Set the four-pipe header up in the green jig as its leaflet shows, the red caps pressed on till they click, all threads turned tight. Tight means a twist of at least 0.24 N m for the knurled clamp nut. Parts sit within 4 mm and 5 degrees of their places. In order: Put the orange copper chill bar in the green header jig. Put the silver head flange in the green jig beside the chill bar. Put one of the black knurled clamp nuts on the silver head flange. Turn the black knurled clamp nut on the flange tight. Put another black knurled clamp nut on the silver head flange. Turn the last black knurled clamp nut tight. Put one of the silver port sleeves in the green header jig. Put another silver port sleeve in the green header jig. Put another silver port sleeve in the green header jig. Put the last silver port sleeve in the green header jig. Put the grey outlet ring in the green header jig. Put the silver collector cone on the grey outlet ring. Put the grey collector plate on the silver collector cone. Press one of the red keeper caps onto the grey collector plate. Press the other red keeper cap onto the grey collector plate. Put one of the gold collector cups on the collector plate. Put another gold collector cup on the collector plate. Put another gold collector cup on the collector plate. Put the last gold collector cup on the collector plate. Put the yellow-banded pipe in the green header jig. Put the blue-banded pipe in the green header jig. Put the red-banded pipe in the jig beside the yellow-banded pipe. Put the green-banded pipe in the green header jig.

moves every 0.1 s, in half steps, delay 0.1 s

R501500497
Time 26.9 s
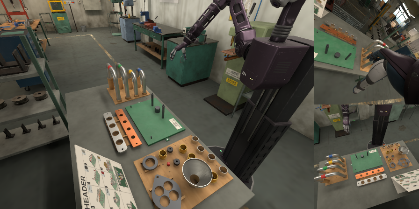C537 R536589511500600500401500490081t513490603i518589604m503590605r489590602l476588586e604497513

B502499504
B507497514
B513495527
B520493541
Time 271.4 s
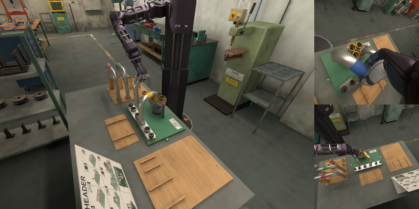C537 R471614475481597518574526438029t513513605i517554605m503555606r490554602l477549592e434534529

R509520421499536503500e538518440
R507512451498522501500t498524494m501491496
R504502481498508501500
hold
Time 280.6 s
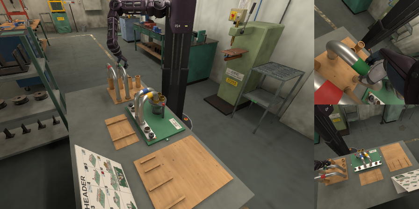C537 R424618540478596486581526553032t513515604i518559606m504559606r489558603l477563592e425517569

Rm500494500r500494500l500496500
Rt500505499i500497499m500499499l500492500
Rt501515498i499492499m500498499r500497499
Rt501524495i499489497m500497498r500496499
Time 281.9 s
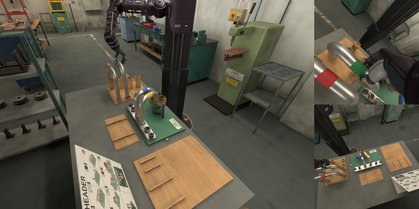C537 R423603529478596486581526553005t514532601i518547603m503551604r490551601l477552592e425515570

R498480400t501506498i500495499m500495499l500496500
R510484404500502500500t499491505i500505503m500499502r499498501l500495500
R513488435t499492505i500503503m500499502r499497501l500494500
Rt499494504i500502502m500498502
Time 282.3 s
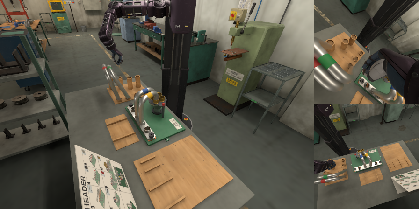C537 R423599510478597486581526553001t513533602i517547604m503547604r490549602l477548592e425521559

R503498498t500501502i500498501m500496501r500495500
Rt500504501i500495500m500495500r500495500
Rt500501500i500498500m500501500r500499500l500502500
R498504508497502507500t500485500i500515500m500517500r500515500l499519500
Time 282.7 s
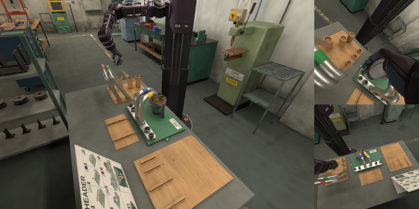C537 R423598509478597486581526552000t513532605i517546606m503543606r489544602l477544592e425521558

R491512520491506515500t500474500i500526500m500529501r499528500l500524501
R486518530488508522500m500523500r500524500l500522500
R484520534487508525500t500486499i500515499m500514499r501514500l501513499
R485520533486508526500m500506499r501506499l501506499
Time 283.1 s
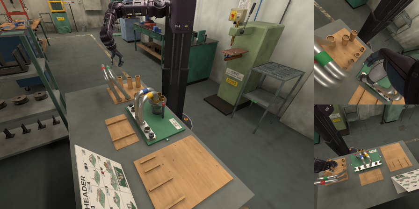C537 R421601512468593482580537548047t513509605i517569606m503569606r489569603l476568593e425518564

R485522533486508526500l501504499
R485522533486508523500m500501500r500502500l500503499
R484522531486508523500
R484522531487508525500l500502500
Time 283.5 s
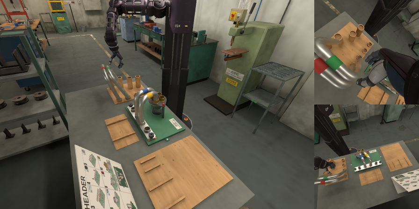C537 R417605518452584476575554539055t513506604i518573605m503573605r489573602l477574592e425514570

R484522531486508526500l500500501
R484520531486508526500l500501500
R484520531486508526500
R484522531487508525500
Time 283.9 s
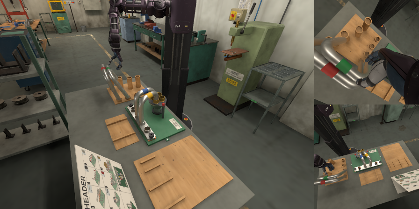C537 R412609524437572471566569529055t513506604i518573605m503573605r489573602l477575592e425512572

R486522530486506523500
R491516523490504518500l500499500
hold
R501502502
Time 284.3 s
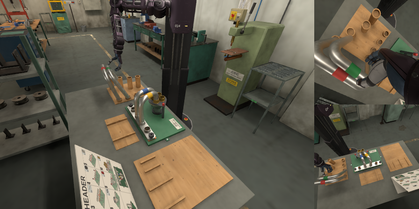C537 R409612530427560468557580521055t513506604i518573605m503573605r489573602l477575592e425513573

R502500499
hold
R498504497
R482516490
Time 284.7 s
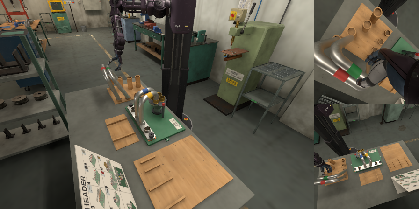C537 R409613529426560469556580521055t513506604i518573605m503573605r489573602l477575592e425513573

R470528483
R467530481
R474524486
R483514492
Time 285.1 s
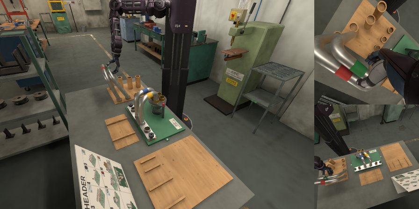C537 R403618527427560469556580521055t513506604i518573605m503573605r489573602l477575592e425517568

R491508496
R496502498
hold
hold
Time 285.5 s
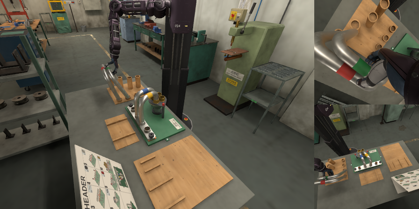C537 R401619526426560469556580521055t513506604i518573605m503573605r489573602l477575592e425518568

Rt500506500i500494500m500495500r500495500l500494500
hold
Rt500506500i500494500m500495500r500495500l500495500
Rt500505500i500495500m500495500r500495500l500495500
Rt500504500i500495500m500495500r500495500l500495500
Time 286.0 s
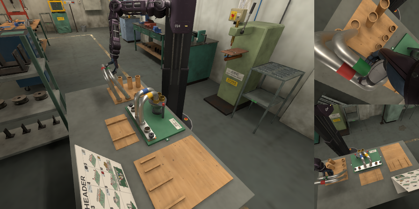C537 R401619526426560469556580521043t513512604i517567605m503568605r489568602l477568592e425518568

Rt500504500i500495500m500495500r500495500l500495500
Rt500504500i500496500m500495500r500495500l500495500
Ri500496500m500495500r500494500l500495500
Rt500504500i500496500m500495500r500494500l500495500
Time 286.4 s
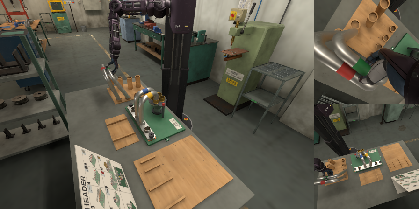C537 R401619526426560469556580521033t513516604i517562605m503561605r489562602l477562592e425518568

Ri500501500m500500499r500499500l500495500
Rt500506499i500498500m500498499r500498499l500498500
Rt501516496i500492498m500495498r500496499
Rt502525492i500487497m500492498
Rt502525492i500487497m500492498l501498500
R503498501500502500500t502525492i499487497m500491498r501495499
Rt502525492
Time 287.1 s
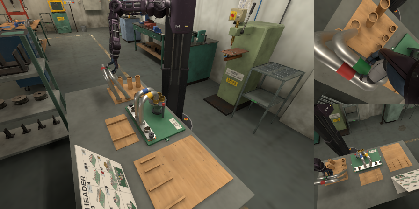C537 R401619526426560469556580521028t513519604i518559605m503560605r489560603l477559592e425518567

R506496501l500498500
R509484504
R517474508499500503500
R530470517495498510500
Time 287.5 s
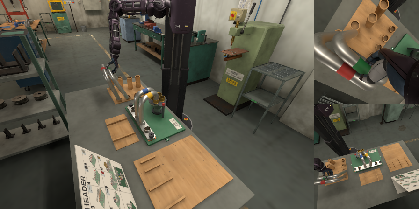C537 R402617527426560469556580521027t514521604i517561606m503560606r490560603l477559592e425517569

R544470524493494519500i500483495m501489496r500494498l500498500
R550474527491492523500t499521493l500498500
R550478527489492524500
R548484527489494524500
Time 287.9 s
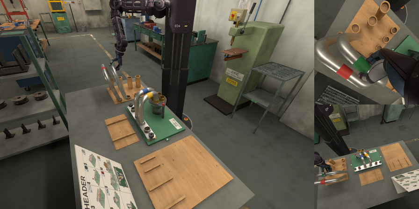C537 R410612531420547462543588518027t516522604i517562606m503560606r489559602l477557592e425514573

R546488528492494524500t497521493l500498500
R549494528492494524500
R550498530492492524500
R548502531491492523500
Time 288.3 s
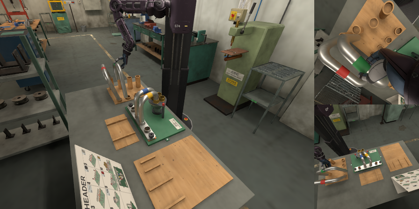C537 R419611536415530456527595513027t516521604i516562606m503560606r489559602l477557592e425517570

R541502528492494521500t495522493i501482495r501497500l500498499
R526502519494498513500
hold
hold
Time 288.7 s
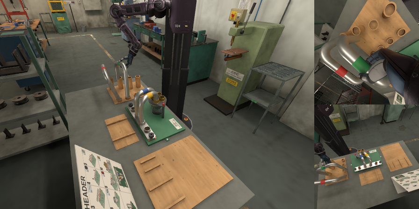C537 R424611540414520452518598509027t515521604i517561606m503559605r490558602l477556591e425523566

R501498502503500501500
hold
Rt495523492m501491497r500497499l499499500
hold
R501488502
R501476502
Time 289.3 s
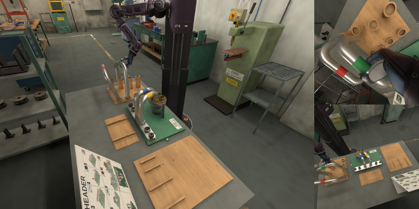C537 R424611540414520452518598509027t514521604i517561606m503559605r490558602l477557591e425523566

R501476502507504500500
R503490498514506500500
R504502495519508500500i500486496l501497500
R505508492522508501500
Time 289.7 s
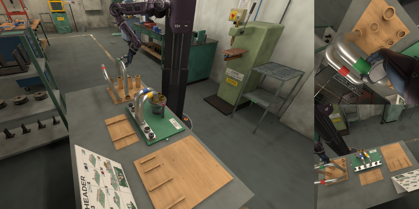C537 R424609540413524457518597516027t512520604i518560605m503559606r490560602l476558592e425521567

R503508493522508501500
R502506496522508501500
R503504498516506499500
hold
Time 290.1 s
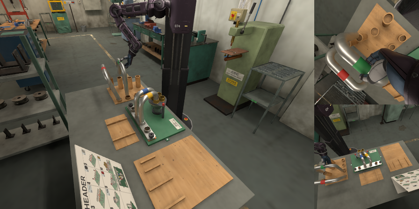C537 R424611539411529465519594528027t512520604i518560605m503559606r490560602l477558592e425524564

hold
hold
R503498501493496500500
R501498502487492499500
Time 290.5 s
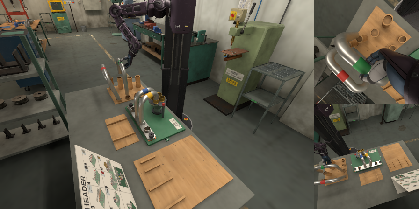C537 R424611539411529464519594528027t512520604i518560605m503559606r490560602l477558592e425524564

R502498503483490496500
R502500503483490496500t499523492i500485496l500498500
R502506503489492498500
R503512501
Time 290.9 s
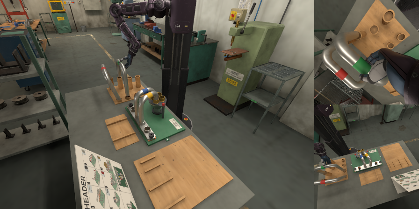C537 R423612540414526456520596519027t512520604i518560605m503559606r490560602l477559592e425522566

R504510500
hold
R503498501
hold
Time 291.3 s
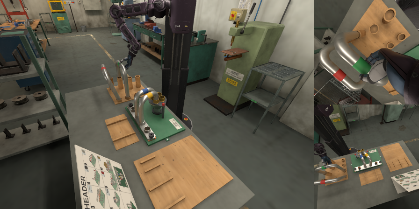C537 R424613539414527455520596519027t512520604i518560605m503559606r490560602l477559592e425524565

hold
Rt500523492
hold
R503498498
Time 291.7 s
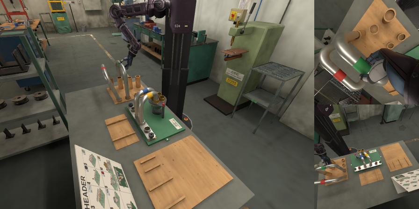C537 R423613540414527455520596519027t513520604i518560605m504559606r490560602l477559592e425524565

R503502498497500499500
R503504498
R503506501
R503508501
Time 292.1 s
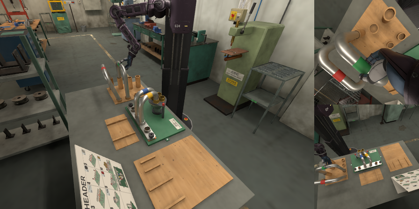C537 R423615539415526455520596518027t513521604i518560605m504559606r490560602l477558592e425525565

R503512501
R504512500
R504512500
R504508500
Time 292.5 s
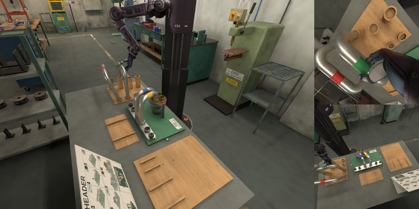C537 R423618539415526455520596518027t513521604i518560605m504559606r490560602l477558592e425527563

R503506501
hold
hold
hold
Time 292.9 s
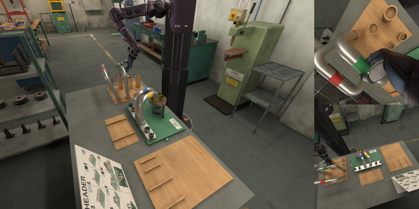C537 R423619539415526455520596518027t513521604i518560605m504559606r490560602l477558592e425528562

R503500501t500517495i499488497m500493498r500497499
Rt500506499i500496499m500498499r500499500l500499500
R504498500t500499500i500501500m500501500r500501500l500501500
Rt500497500i501503500m500503500r500503500l500504500
Rt500496500i500505500m500505500r500505500l500505500
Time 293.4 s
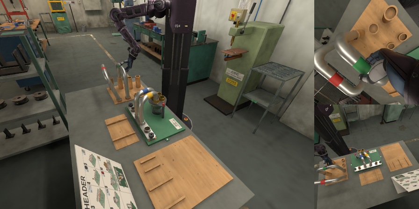C537 R424619539415526455520596518031t513518604i518562605m503562606r490561603l477560592e425528562

Rt500485500i500514500m500512500r500513500l500517499
Rt500487500l500514499
Rt500491500i500506500r500507499l500509499
Rt500498500
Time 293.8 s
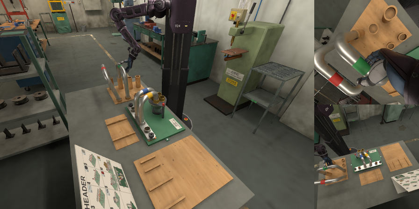C537 R424619539415526455520596518056t513506604i518575605m503573606r490573602l477575591e425528562

hold
R506498501
R530490514
R552478526501502497500t500501500r500498500l500498500
R547456522506504484500t500507500i500497500m500498499
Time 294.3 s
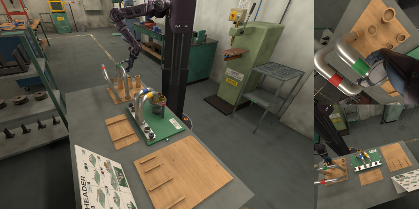C537 R428617542415527456521596518055t513506604i518574605m503573606r490573602l477575591e425528562

R523438509513504473500t500502500
R493430493515506464500t500508500i499496500m500497500e503388588
R471434480516506462500t500498500i499500500m500499500e514392590
R452446469517506459500e520414570
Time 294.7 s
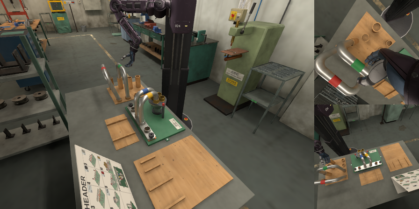C537 R429606542421549463541587526046t513512605i517570605m503571605r490571602l477573591e426511576

R438458461517506459500i500501500
R427476456515506460500
R421494458513506461500
R423510464514506463500
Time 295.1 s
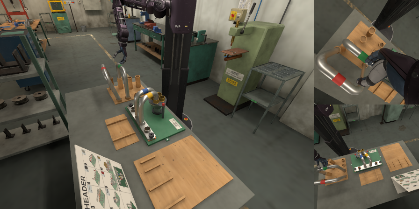C537 R415601536436572472564570533051t513508605i517571605m503571605r490571602l477573591e428502578

R427518470516506462500
R433520476517506459500
R437522478515506460500
R438522480515506460500
